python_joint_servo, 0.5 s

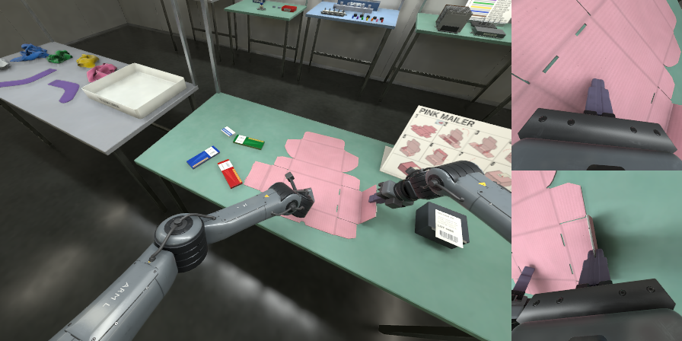R joints 91 45 -112 62 -51 17 -51, 660 -385 67, 28 21 -94, -22 -93 -28, 2. L joints 66 -5 -87 50 -33 -42 -46, 680 -117 20, 66 -15 -74, 16 -93 34, 0. Torso joints 385. Base. Head 8 52. Camera 237 10 712, 61 8 -79, 14 -99 0
right.servo_j([1.582, 0.784, -1.959, 1.078, -0.886, 0.290, -0.896])
right.gripper.move(0.002)
left.servo_j([1.148, -0.092, -1.519, 0.868, -0.574, -0.729, -0.800])
left.gripper.move(0.000)
torso.move(0.385)
base.move(0.000, 0.000, 0.000)
head.move(0.138, 0.909)

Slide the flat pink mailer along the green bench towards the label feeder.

right.servo_j([1.633, 0.889, -2.007, 1.298, -0.917, 0.158, -0.835])
right.gripper.move(0.000)
left.servo_j([1.154, 0.134, -1.392, 1.269, -0.831, -0.874, -0.648])
